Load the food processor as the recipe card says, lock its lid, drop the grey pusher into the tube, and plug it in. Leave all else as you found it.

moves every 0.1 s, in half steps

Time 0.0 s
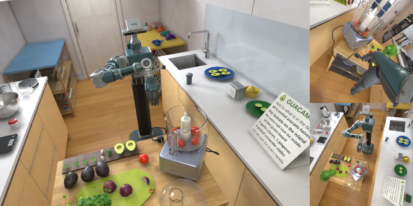C534 R485674519500600501520501402096t515488623i521606624m504606625r487607622l472604602e399642538

R501500502
E508500
E528500
E558500
E591500
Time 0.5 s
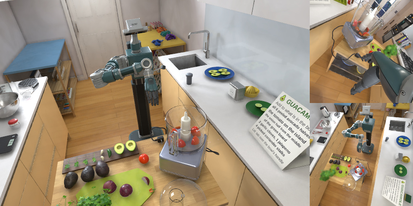C534 R485674519500600501520501402096t515488623i521606624m504606625r487607622l472604602e399642538

E620500
E642500
E654500
E656500
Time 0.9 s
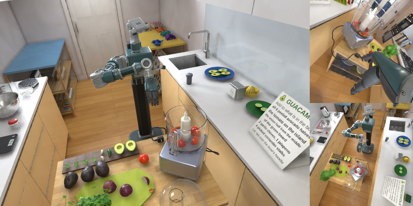C534 R485674519500600501520501402096t515488623i521606624m504606625r487607622l472604602e399642538

E648500
E631500
E605500
E572500
